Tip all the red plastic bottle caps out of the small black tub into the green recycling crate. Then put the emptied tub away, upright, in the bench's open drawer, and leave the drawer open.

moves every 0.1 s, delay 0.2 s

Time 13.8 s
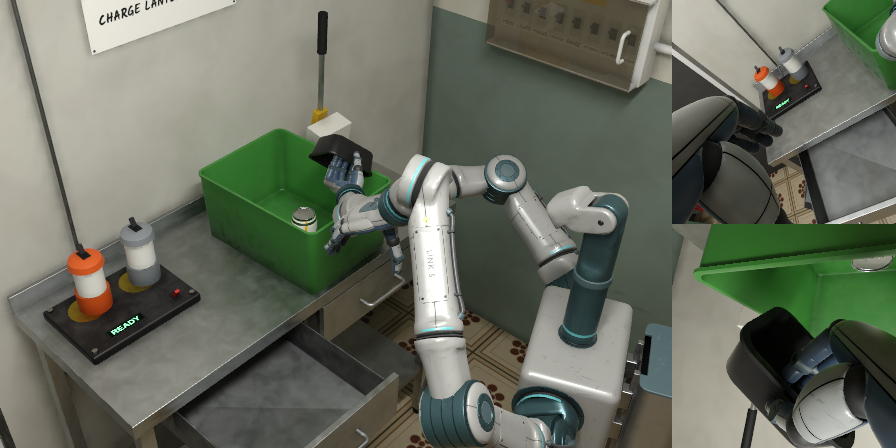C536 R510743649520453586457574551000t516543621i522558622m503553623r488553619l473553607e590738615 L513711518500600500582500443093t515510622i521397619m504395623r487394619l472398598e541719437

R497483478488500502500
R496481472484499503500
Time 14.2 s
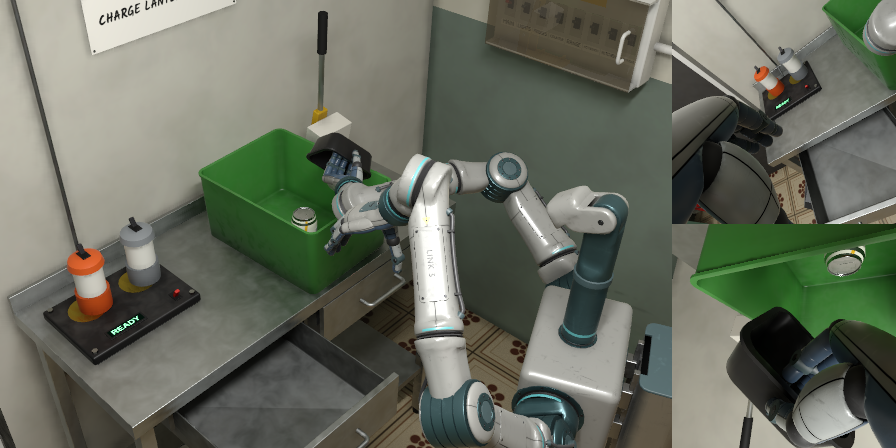C536 R509738640520469593453580537000t516543621i522558622m503553623r488553619l473553607e588734611 L513711518500600500582500443093t515510622i521397619m504395623r487394619l472398598e542719437

R494490468482499504500
R493495468482499503500
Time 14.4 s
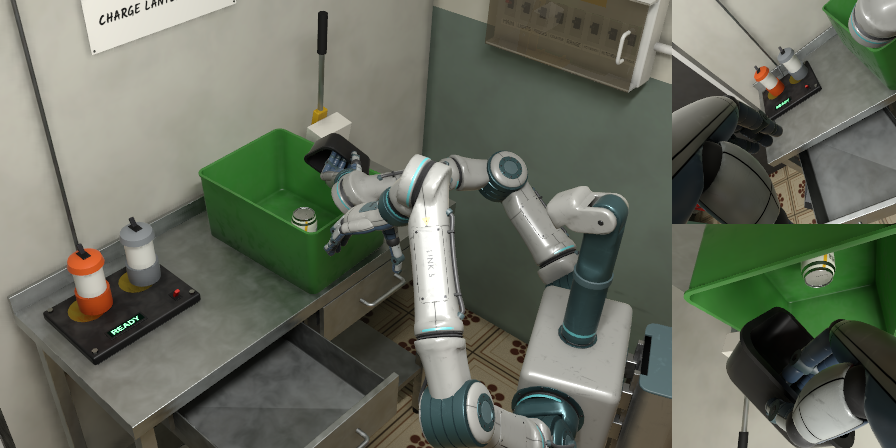C536 R508735633520483596451583525000t516543621i522558622m503553623r488553619l473553607e586731608 L513711518500600500582500443093t515510622i521397619m504395623r487394619l472398598e542719437

R493500469482499503500
R493505469482499504500
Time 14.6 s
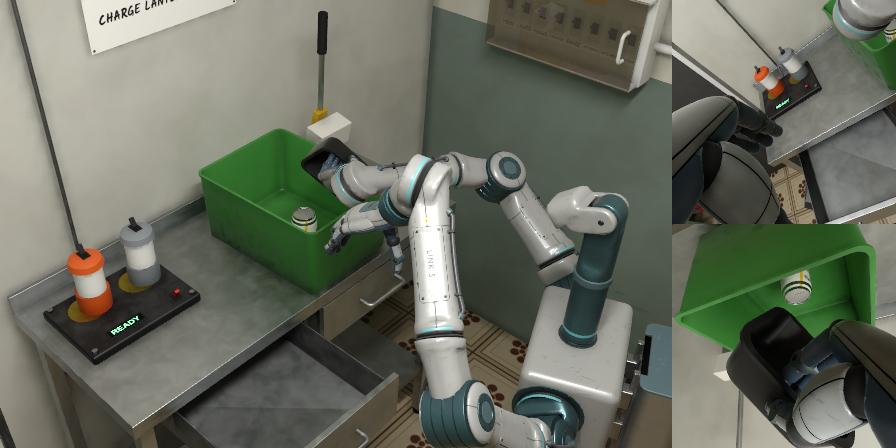C536 R507734626520497598448585513000t516543621i522558622m503553623r488553619l473553607e584730605 L513711518500600500582500443093t515510622i521397619m504395623r487394619l472398598e542719437

R493508470482499504500
R492513470481499504500
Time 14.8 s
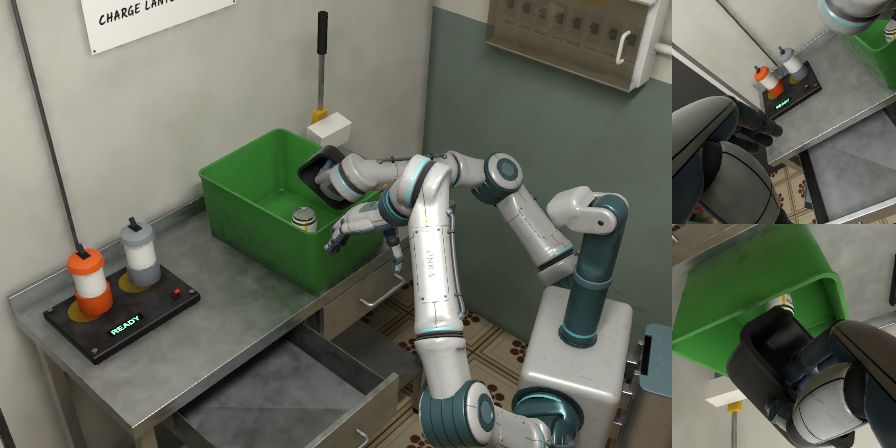C536 R505735619519511598446584501000t516543621i522558622m503553623r488553619l473553607e582730603 L513711518500600500582500443093t515510622i521397619m504395623r487394619l472398598e542719437

R492516471481499504500
R492520471482499504500
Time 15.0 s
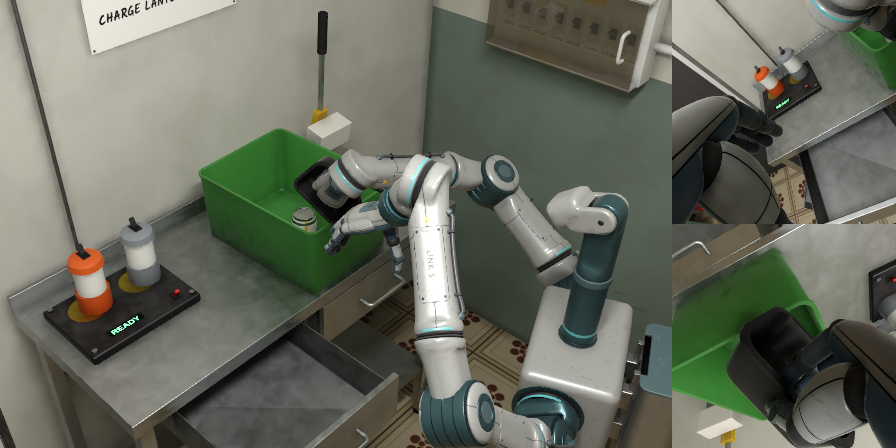C536 R503738612517525595443582488000t516543621i522558622m503553623r488553619l473553607e580731601 L513711518500600500582500443093t515510622i521397619m504395623r487394619l472398598e542719437

R491524471482499504500
R491527472482499504500
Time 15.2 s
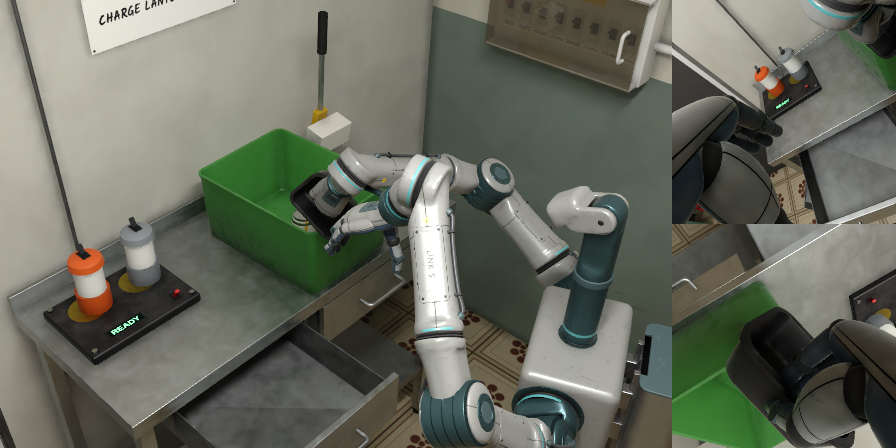C536 R501743605515539591441578477000t516543621i522558622m503553623r488553619l473553607e577734601 L513711518500600500582500443093t515510622i521397619m504395623r487394619l472398598e542719437

R491529473481499504500
R491531474481499504500
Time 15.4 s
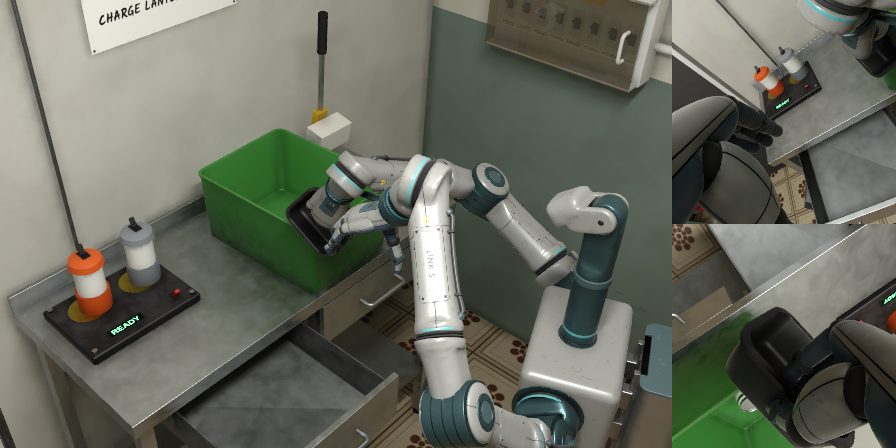C536 R499749598513551585440572466000t516543621i522558622m503553623r488553619l473553607e575738602 L513711518500600500582500443093t515510622i521397619m504395623r487394619l472398598e542719437

R491533475481499504500
R491536475481499504500
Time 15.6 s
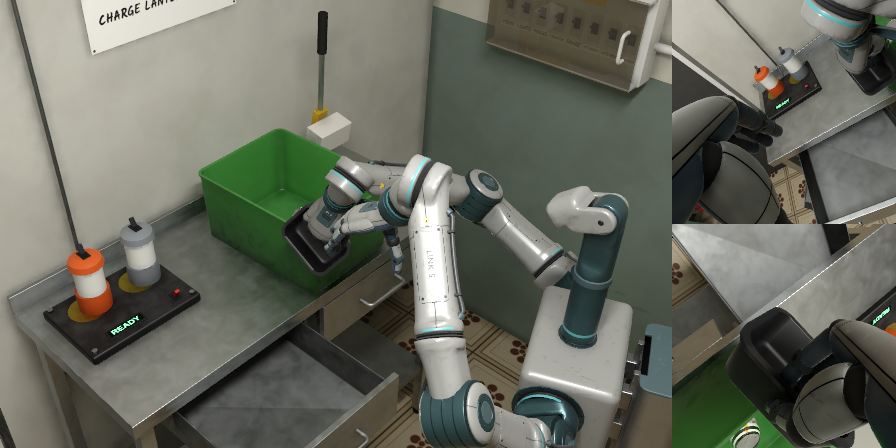C536 R497757592511563577438565456000t516543621i522558622m503553623r488553619l473553607e573744604 L513711518500600500582500443093t515510622i521397619m504395623r487394619l472398598e542719437

R491538476482499504500
R491539478482499504500e492545506
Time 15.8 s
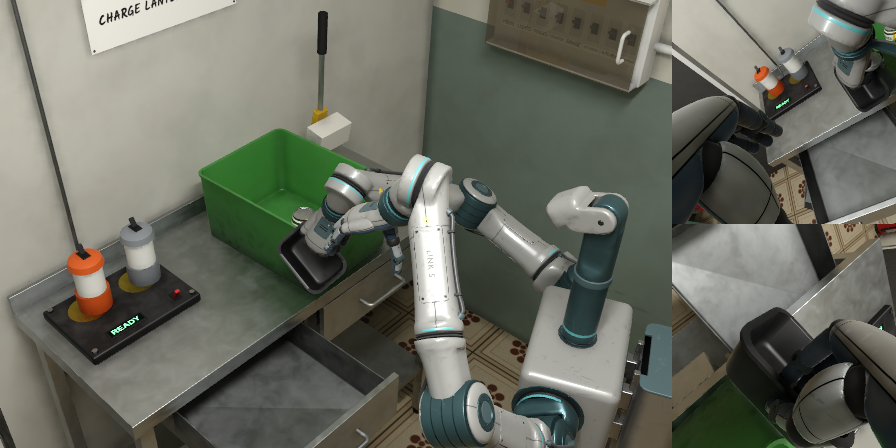C536 R495765586508574567437556446000t516543621i522558622m503553623r488553619l473553607e571751606 L513711518500600500582500443093t515510622i521397619m504395623r487394619l472398598e542719437

R491540479481499504500
R491542479481499504500
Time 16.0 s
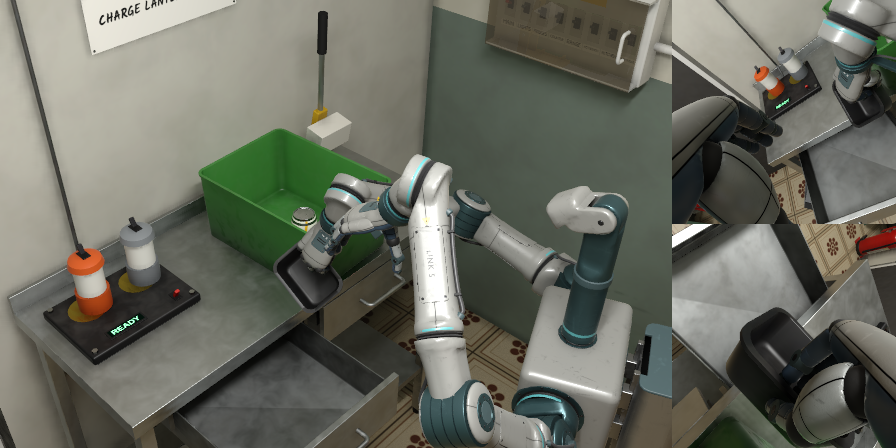C536 R493774580506582557436546439000t516543621i522558622m503553623r488553619l473553607e569761608 L513711518500600500582500443093t515510622i521397619m504395623r487394619l472398598e542719437

R492543480482499504500
R493543481482499504500t495525485i498482493m502480487
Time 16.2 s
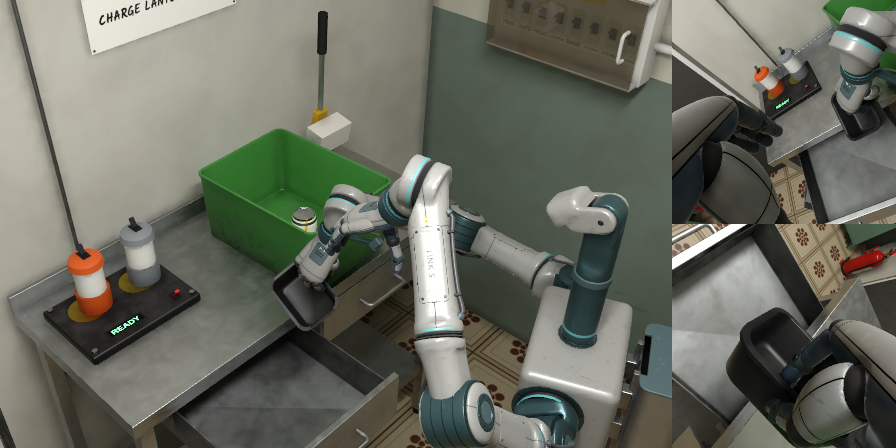C536 R491783575503590544435535432000t516543621i522558622m503553623r488553619l473553607e569772608 L513711518500600500582500443093t515510622i521397619m504395623r487394619l472398598e542719437

R493543482481499504500e510542502
R492543483481498504500e514533505
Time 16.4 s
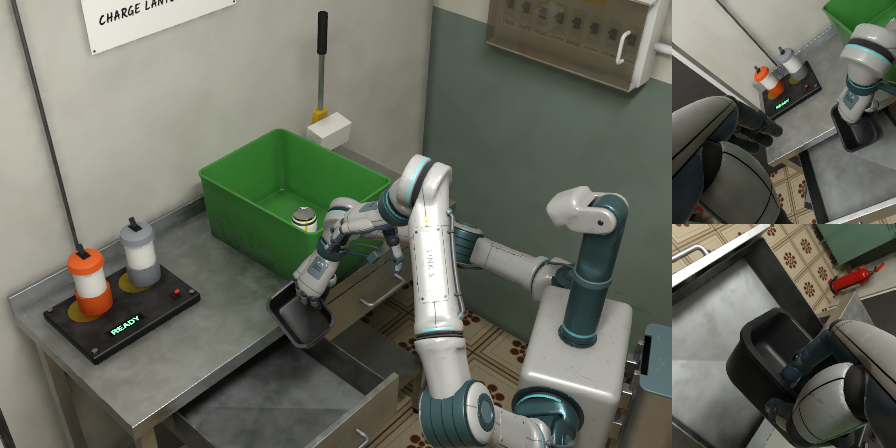C536 R489793570500595532435524428000t516543621i523557621m504553623r488553619l473553607e570782608 L513711518500600500582500443093t515510622i521397619m504395623r487394619l472398598e542719437

R493543485482499504500t495527484m501481488e516528506
R494544486483499504500t496528484r501494498e516526505
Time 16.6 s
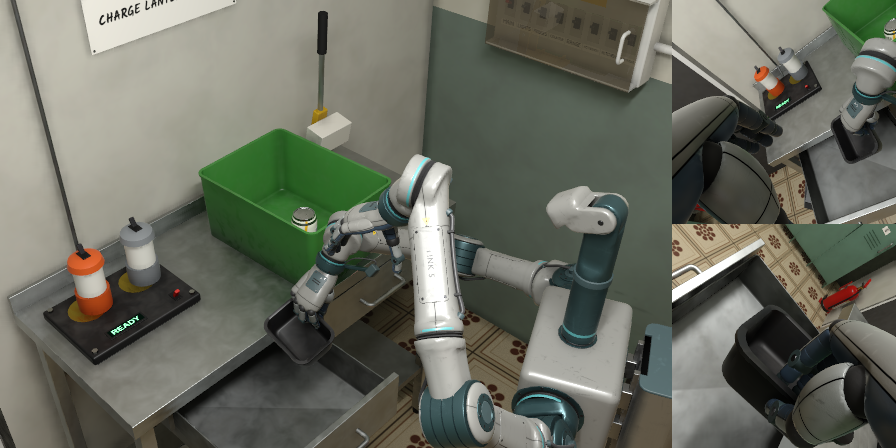C536 R487803566497598518436512424000t516542621i525555621m504553623r487553620l473553607e572790609 L513711518500600500582500443093t515510622i521397619m504395623r487394619l472398598e542719437

R494546485484499504500e516526502
R493548486487499503500m501482489r501495498e513525498
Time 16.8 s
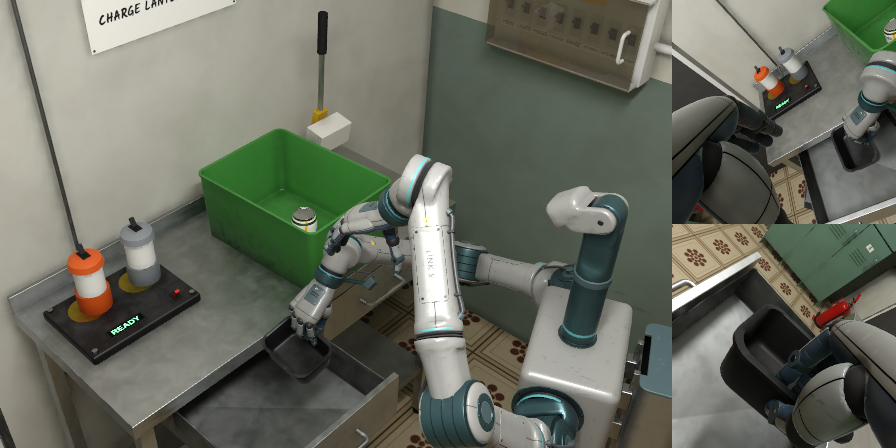C536 R485812562494600505436500423000t516541621i525555621m505553623r488553620l473553607e576795610 L513711518500600500582500443093t515510622i521397619m504395623r487394619l472398598e542719437

R493551487490499502500i495484493r500498499
R495551488494500502500
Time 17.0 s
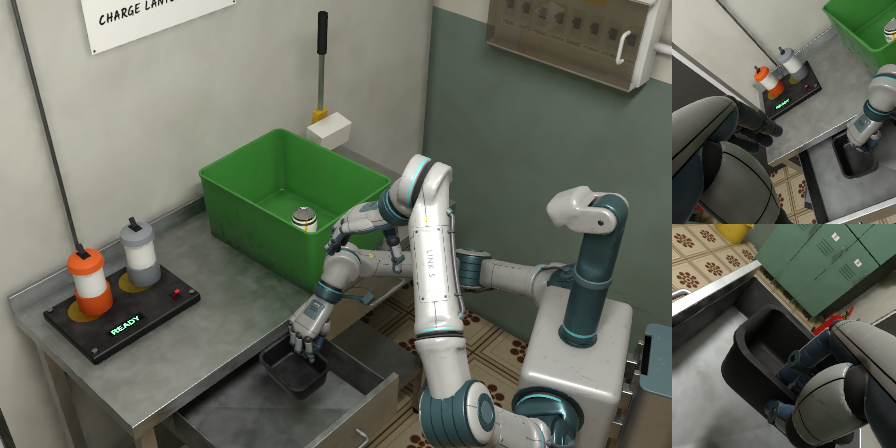C536 R484823559492600495437491423000t516541621i525555621m505553623r488552619l473553607e578801610 L513711518500600500582500443093t515510622i521397619m504395623r487394619l472398598e541719437

R496549490497500501500m502481488
R497545492i498484494m502481488
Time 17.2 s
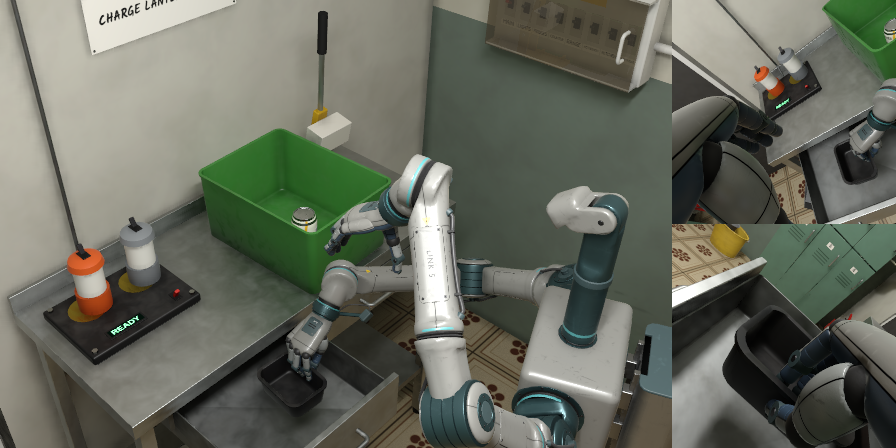C536 R482834556491599489437486423000t516542621i522556621m503553623r488551619l473553607e580807607 L513711518500600500582500443093t515510622i521397619m504395623r487394619l472398598e542719437

R498538495
R500529498
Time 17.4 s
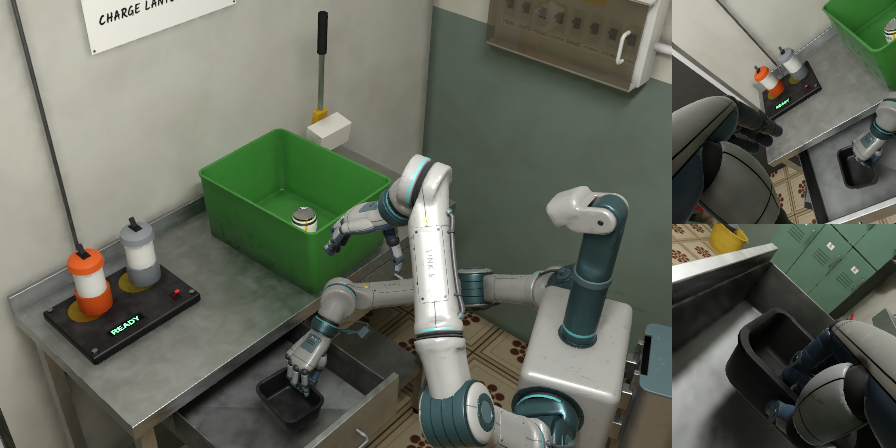C536 R482844554491599488437486423000t515542621i521556621m504552623r488551619l473553607e580810605 L513711518500600500582500443093t515510622i521397619m504395623r487394619l472398598e542719437

R500521499
R500513500
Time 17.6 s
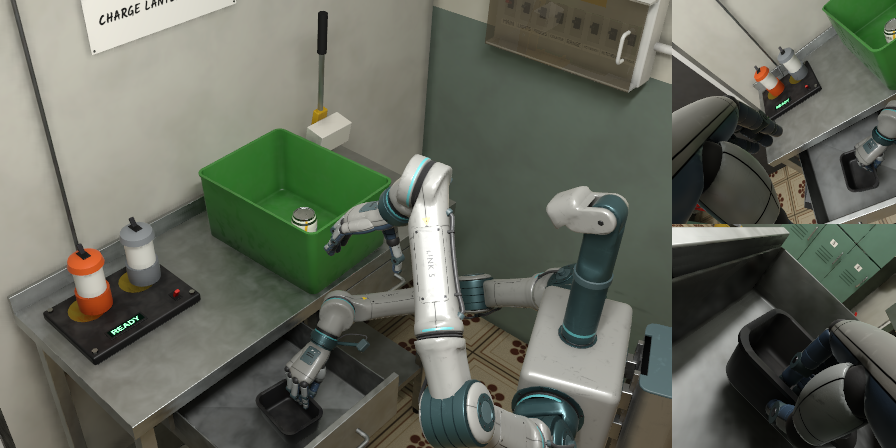C536 R481851553491599488438485423000t515542621i521556621m504553623r488551619l473553607e581813603 L513711518500600500582500443093t515510622i521397619m504395623r487394619l472398598e542719437

R500507500
R500503500
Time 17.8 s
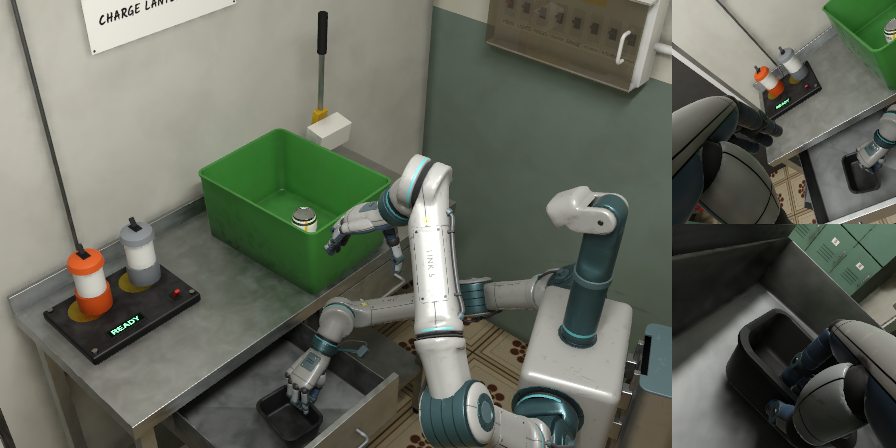C536 R481854553491599488438485423000t515542621i521556621m504553623r488551619l473553607e581814602 L513711518500600500582500443093t515510622i521397619m504395623r487394619l472398598e542719437

R501502500
hold
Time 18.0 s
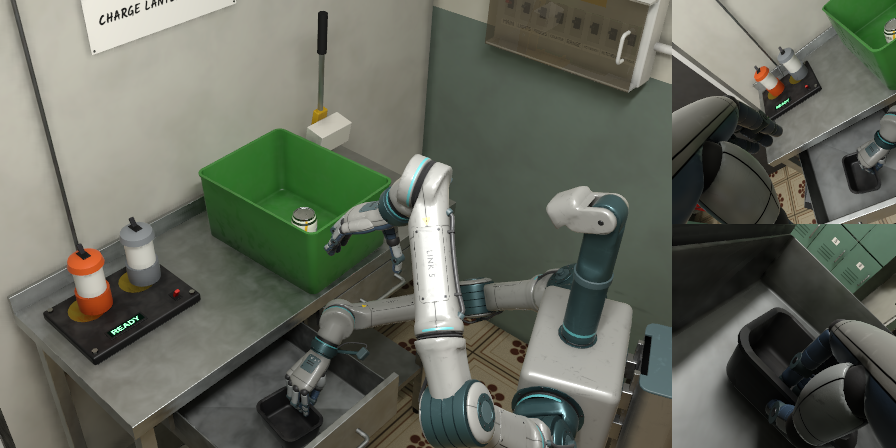C536 R481854553491599488438485423000t515542621i521556621m504552623r488551619l473553607e581814602 L513711518500600500582500443093t515510622i521397619m504395623r487394619l472398598e542719437

hold
Rt498515494i499492497m501490495
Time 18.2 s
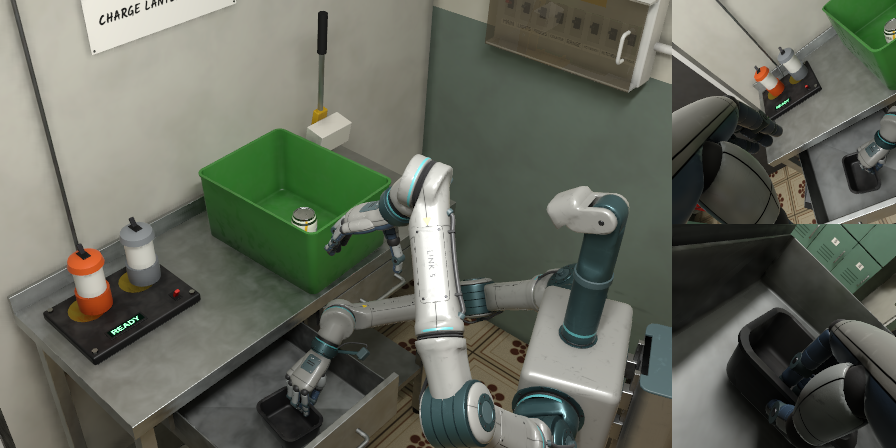C536 R481854553491599488438485423000t515542621i521556621m504552623r488551619l473553607e581814602 L513711518500600500582500443093t515510622i521397619m504395623r487394619l472398598e542719437

Rt500501500i500501500m500501500r500501500
Rt500498500i500502501m500502500r500502500l500502500
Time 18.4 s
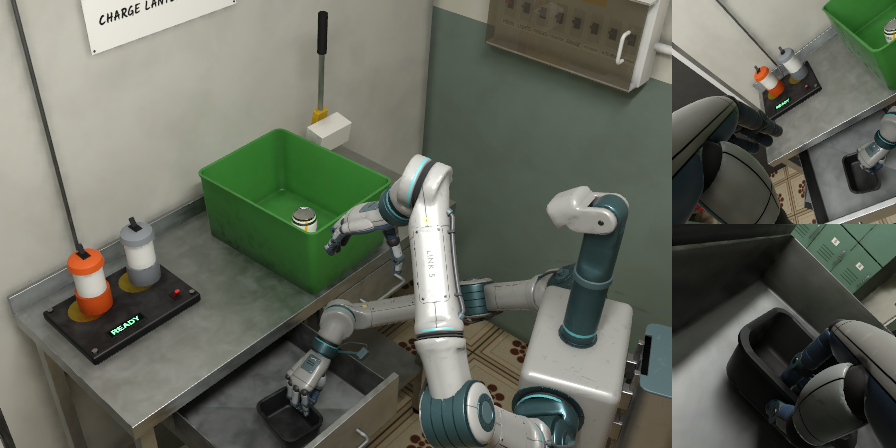C536 R481854553491599488438485423000t515542621i521556621m504553623r488551619l473553607e581814602 L513711518500600500582500443093t515510622i521397619m504395623r487394619l472398598e542719437

Rt500496500i500504501m500504500r500504500l500505501
Rt499489500i500510501m500509500r500511500l499513501
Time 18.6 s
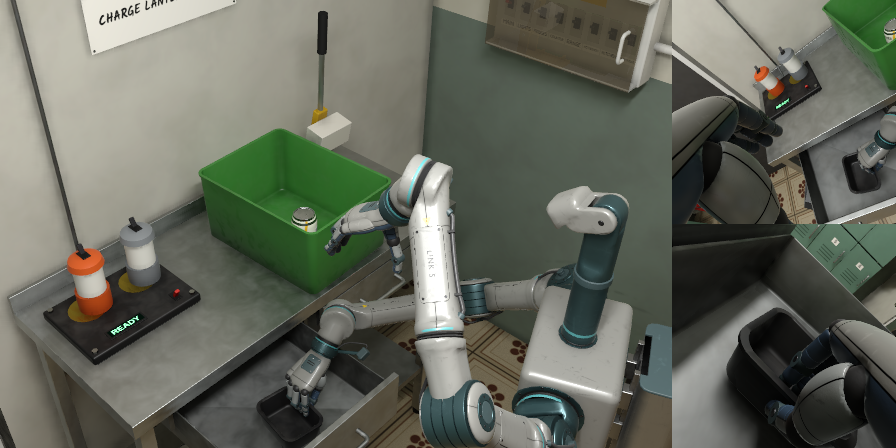C536 R481854553491599488438485423001t516540622i521558622m504555623r488552619l473554607e581814602 L513711518500600500582500443093t515510622i521397619m504395623r487394619l472398598e542719437

Rt499486500i500513501m500513499r500516501l500512501
Rt500489500i500507500m500512500r500512500
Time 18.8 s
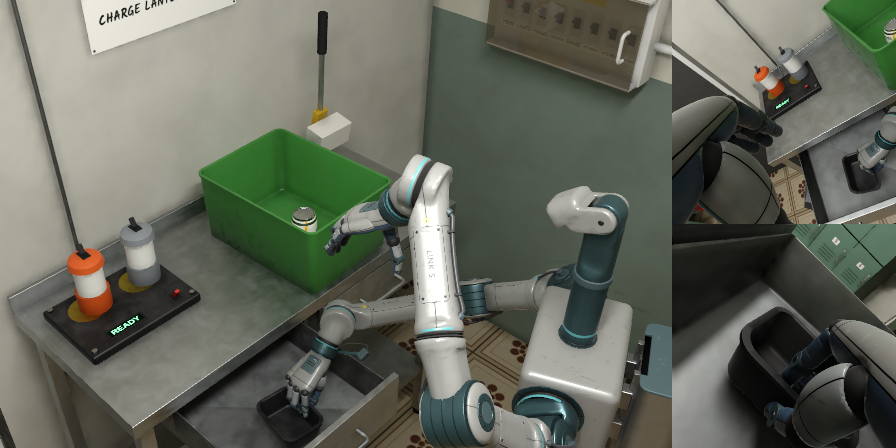C536 R481855553491599488438485423008t515537622i521562623m504558623r488556619l472559608e581814602 L513711518500600500582500443093t515510622i521397619m504395623r487394619l472398598e542719437

Rm500507500r500508500l501505500
Rm500502500r500503500l500505500
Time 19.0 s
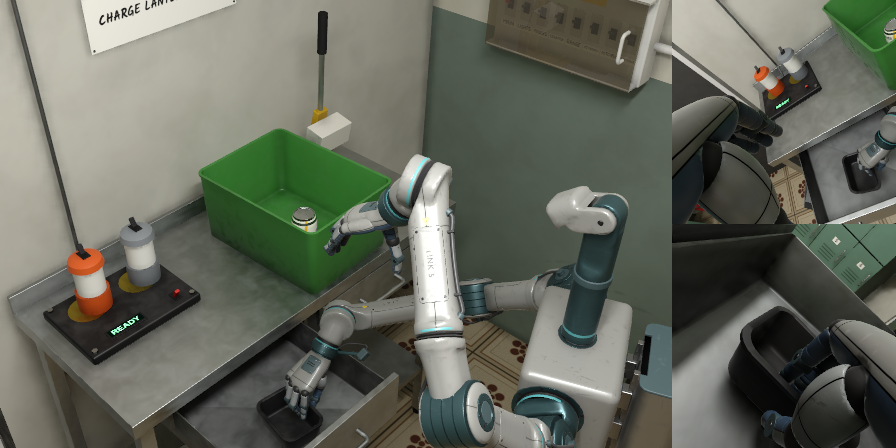C536 R481855553491599488438485423026t515528622i521570624m504567623r487567619l472566608e581814602 L513711518500600500582500443093t515510622i521397619m504395623r487394619l472398598e542719437

hold
R500498500l499503500
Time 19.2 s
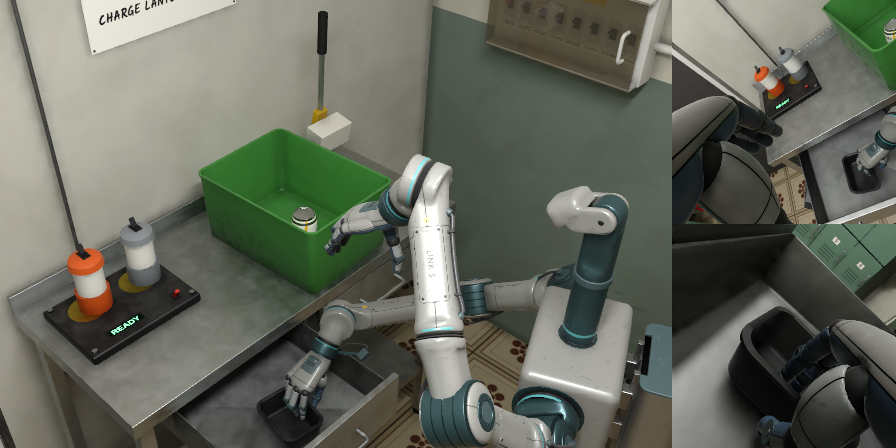C536 R481855553491599488438485423028t515526621i521569623m504569623r487569619l473569608e581814602 L513711518500600500582500443093t515510622i521397619m504395623r487394619l472398598e542719437

R500495500l500502500
R501488501
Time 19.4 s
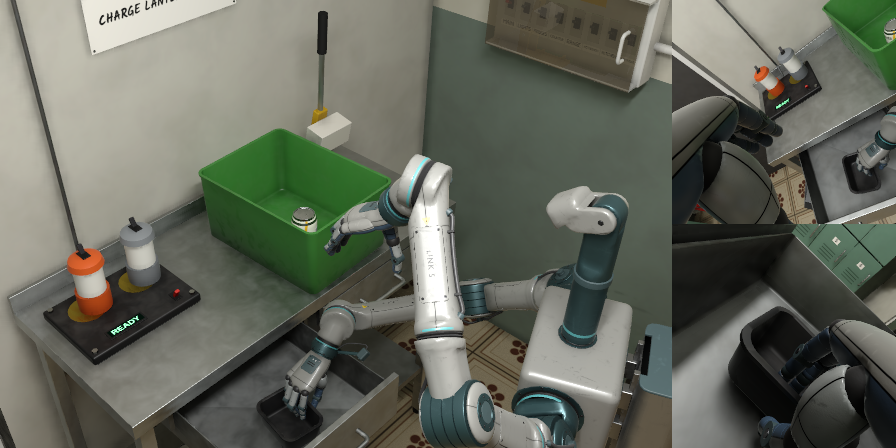C536 R481854553491599488438485423028t515526621i521569623m504569623r487570619l472571608e581814602 L513711518500600500582500443093t515510622i521397619m504395623r487394619l472398598e542719437

R502480502
R503473503
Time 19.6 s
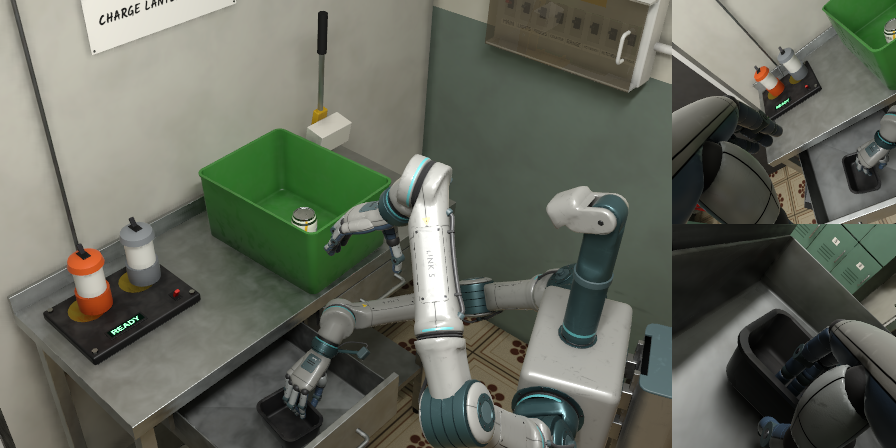C536 R482852553491599488438485423028t515526622i521569623m504569623r487570619l472572608e581813603 L513711518500600500582500443093t515510622i521397619m504395623r487394619l472398598e542719437

R505466502
R508461502
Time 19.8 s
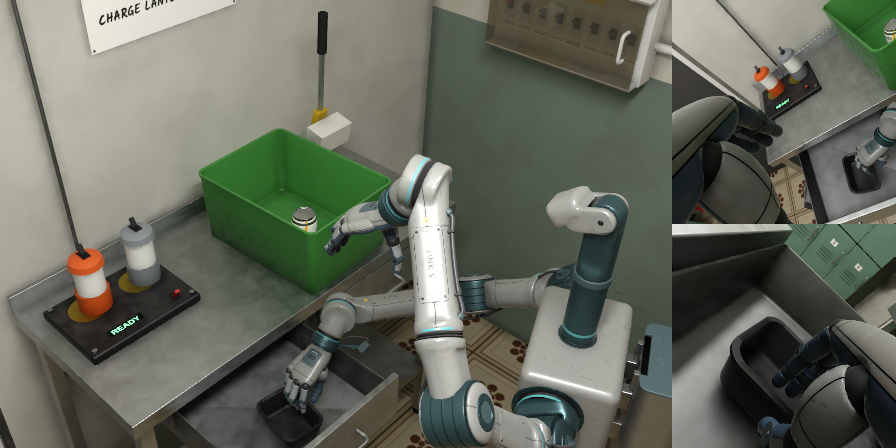C536 R482846554491599489438485423028t515526622i521569623m504569623r487570619l472572608e582811605 L513711518500600500582500443093t515510622i521397619m504395623r487394619l472398598e542719437

R511455502
R515451502
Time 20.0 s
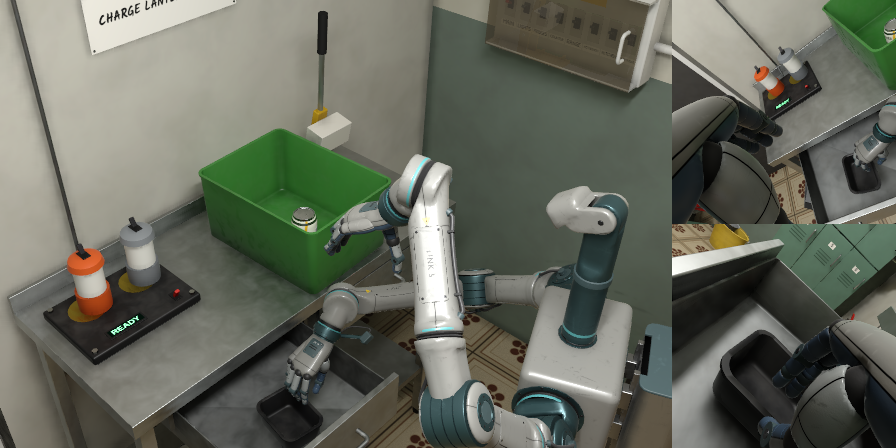C536 R484838554491599489437485423028t515526622i521569623m504569623r487570619l472572608e582808608 L513711518500600500582500443093t515510622i521397619m504395623r487394619l472398598e542719437

R517449501499499500500e504477517
R517450500
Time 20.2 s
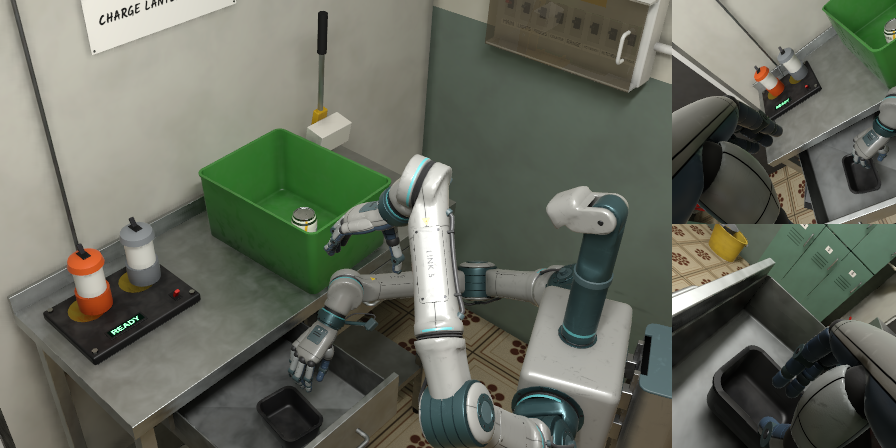C536 R487827555491599489437486423028t515526622i521569623m504569623r487570619l472572608e583805611 L513711518500600500582500443093t515510622i521397619m504395623r487394619l472398598e542719437

R516451501
R514458500
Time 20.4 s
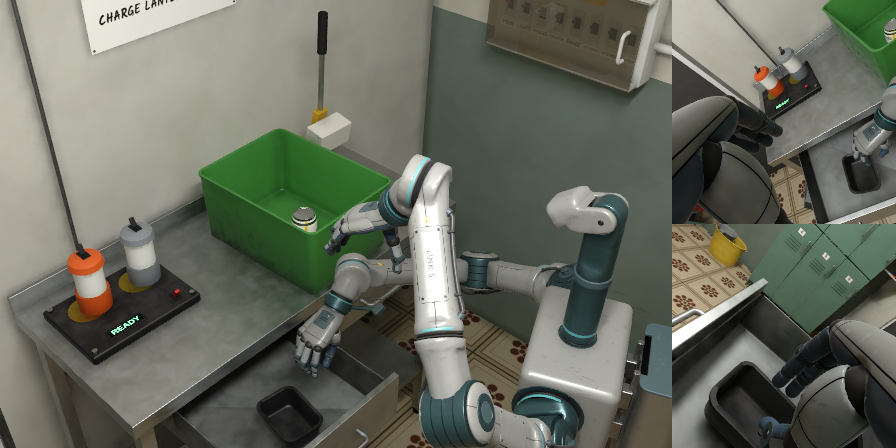C536 R491816555490599488438485423028t515526622i521569623m504569623r487570619l472572608e584799615 L513711518500600500582500443093t515510622i521397619m504395623r487394619l472398598e541719437

R511468500
R506480500
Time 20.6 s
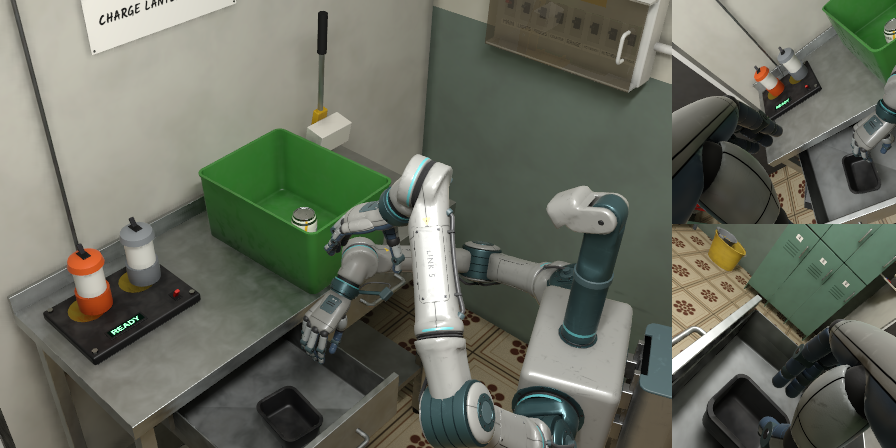C536 R495807555490599488438485423028t515526622i521569623m504569623r487570619l472572608e584795617 L513711518500600500582500443093t515510622i521397619m504395623r487394619l472398598e541719437

R502492501
hold
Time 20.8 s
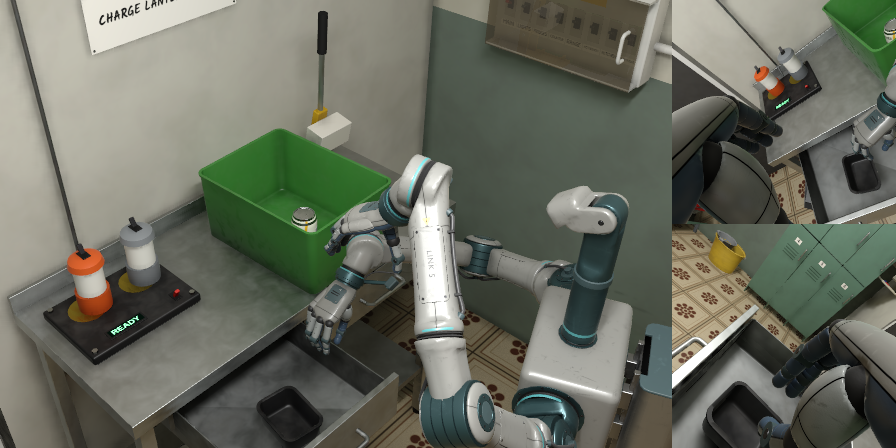C536 R496802555491599488438485423028t515526622i521569623m504569623r487570619l472572608e584793617 L513711518500600500582500443093t515510622i521397619m504395623r487394619l472398598e541719437

hold
hold
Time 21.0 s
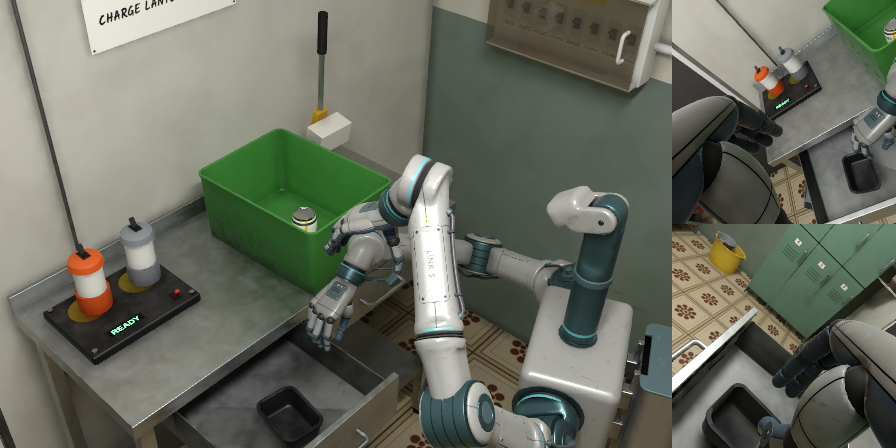C536 R496802555491599488438485423028t515526622i521569623m504569623r487570619l472572608e584793617 L513711518500600500582500443093t515510622i521397619m504395623r487394619l472398598e542719437

hold
hold
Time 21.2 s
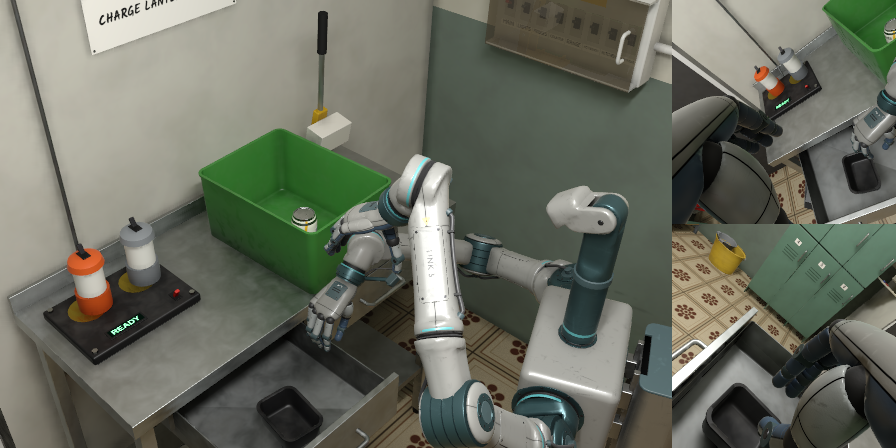C536 R496802555491599488438485423028t515526622i521569623m504569623r487570619l472572608e584793617 L513711518500600500582500443093t515510622i521397619m504395623r487394619l472398598e542719437

hold
hold
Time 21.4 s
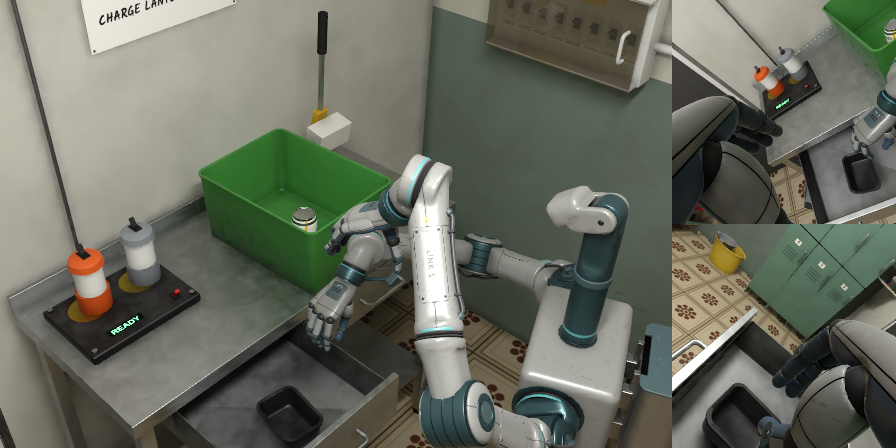C536 R496802555491599488438485423028t515526622i521569623m504569623r487570619l472572608e584793617 L513711518500600500582500443093t515510622i521397619m504395623r487394619l472398598e542719437

hold
hold
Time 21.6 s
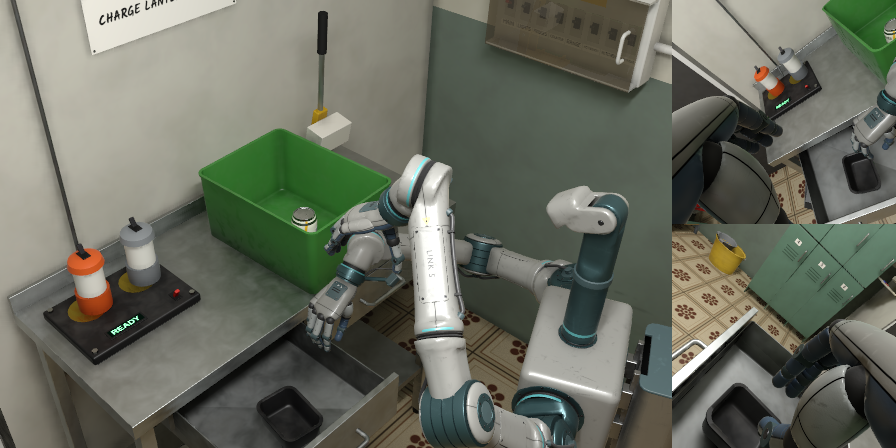C536 R496802555491599488438485423028t515526622i521569623m504569623r487570619l472572608e584793617 L513711518500600500582500443093t515510622i521397619m504395623r487394619l472398598e542719437

hold
hold
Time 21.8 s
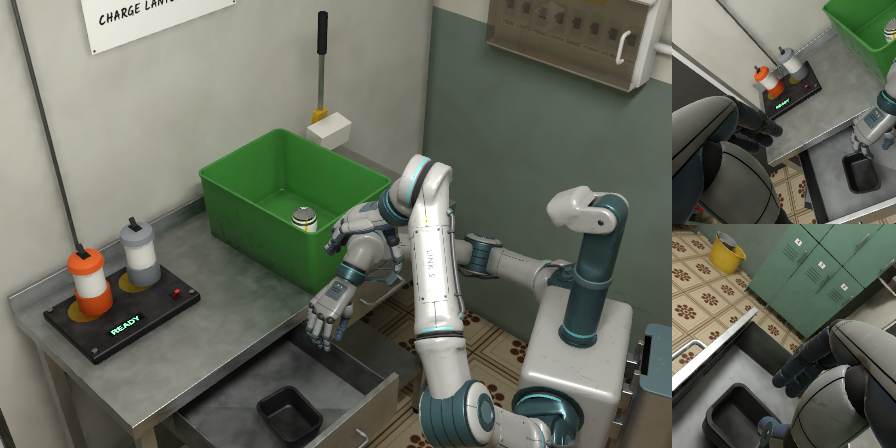C536 R496802555491599488438485423028t515526622i521569623m504569623r487570619l472572608e584793617 L513711518500600500582500443093t515510622i521397619m504395623r487394619l472398598e542719437

hold
hold
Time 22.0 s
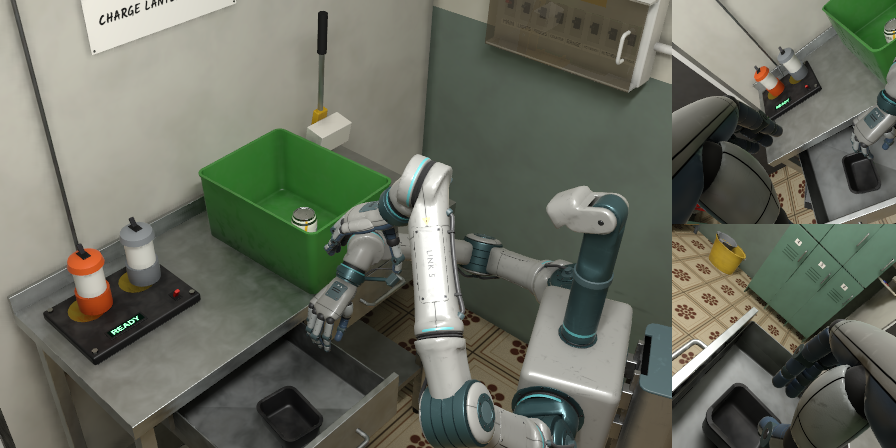C536 R496802555491599488438485423028t515526622i521569623m504569623r487570619l472572608e584793617 L513711518500600500582500443093t515510622i521397619m504395623r487394619l472398598e542719437

hold
hold
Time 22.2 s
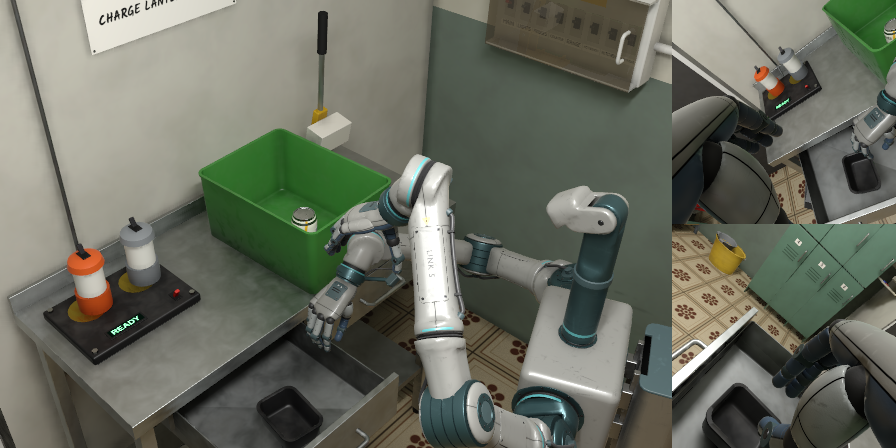C536 R496802555491599488438485423028t515526622i521569623m504569623r487570619l472572608e584793617 L513711518500600500582500443093t515510622i521397619m504395623r487394619l472398598e542719437

hold
hold
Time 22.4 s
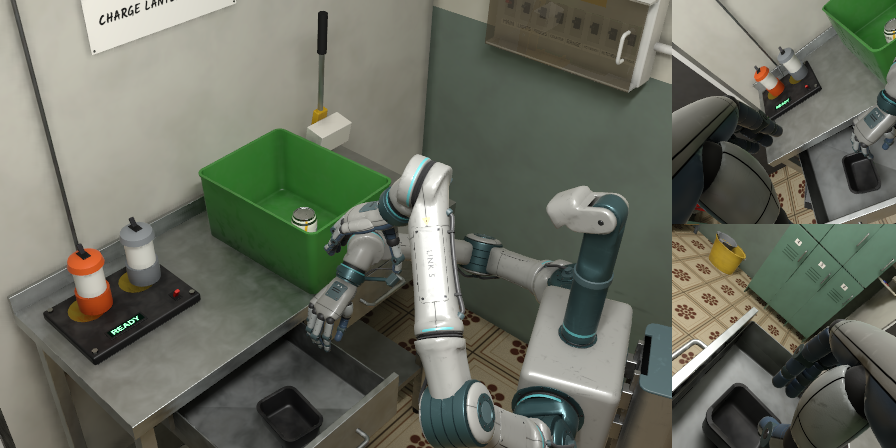C536 R496802555491599488438485423028t515526622i521569623m504569623r487570619l472572608e584793617 L513711518500600500582500443093t515510622i521397619m504395623r487394619l472398598e542719437

done
